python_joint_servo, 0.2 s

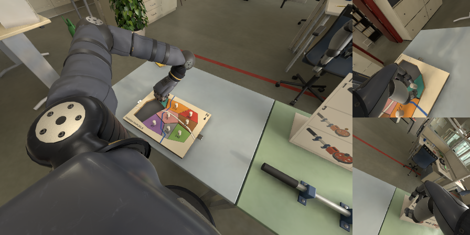R joints 105 12 -81 79 -112 90 -115, 611 13 331, 0 0 -100, 100 0 0, 12, tips 15 28 124, 16 66 126, 6 43 74, -10 40 66, -21 39 60. L joints 95 64 -118 97 95 -103 -164, 390 440 41, 3 8 -100, 96 -29 0, 8, tips 14 -31 124, 16 -63 125, 6 -43 71, -10 -41 63, -22 -40 57. Torso joints 556. Base. Head 45 55. Camera 101 51 556, 40 41 -82, 71 -70 0
right.servo_j([1.835, 0.214, -1.413, 1.383, -1.949, 1.570, -2.002])
right.gripper.move(0.012)
right.move_thumb(0.015, 0.028, 0.124)
right.move_index(0.016, 0.066, 0.126)
right.move_middle(0.006, 0.043, 0.074)
right.move_ring(-0.010, 0.040, 0.066)
right.move_little(-0.021, 0.039, 0.060)
left.servo_j([1.655, 1.119, -2.060, 1.693, 1.652, -1.796, -2.854])
left.gripper.move(0.008)
left.move_thumb(0.014, -0.031, 0.124)
left.move_index(0.016, -0.063, 0.125)
left.move_middle(0.006, -0.043, 0.071)
left.move_ring(-0.010, -0.041, 0.063)
left.move_little(-0.022, -0.040, 0.057)
torso.move(0.556)
base.move(0.000, 0.000, 0.000)
head.move(0.789, 0.962)

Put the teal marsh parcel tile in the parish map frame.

right.move_thumb(0.015, 0.027, 0.125)
right.move_index(0.015, 0.066, 0.126)
right.move_middle(0.006, 0.044, 0.074)
left.servo_j([1.669, 1.099, -2.085, 1.701, 1.641, -1.806, -2.812])
left.gripper.move(0.003)
left.move_thumb(0.015, -0.034, 0.124)
left.move_index(0.016, -0.059, 0.125)
left.move_middle(0.006, -0.043, 0.074)
left.move_ring(-0.010, -0.041, 0.066)
left.move_little(-0.021, -0.039, 0.060)
